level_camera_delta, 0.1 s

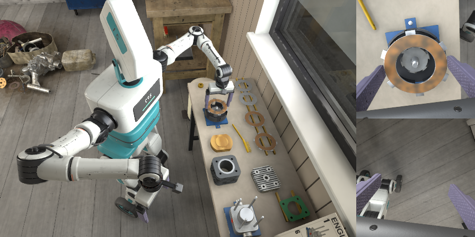R -72 882 313, 0 100 0, -47 0 -88, 128. L 240 1080 952, 0 100 0, -99 0 -13, 118. Base. Camera 1188, 1 79 62, 100 -1 0

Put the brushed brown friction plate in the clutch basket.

R500500499 L500522500500499500490 B500500500
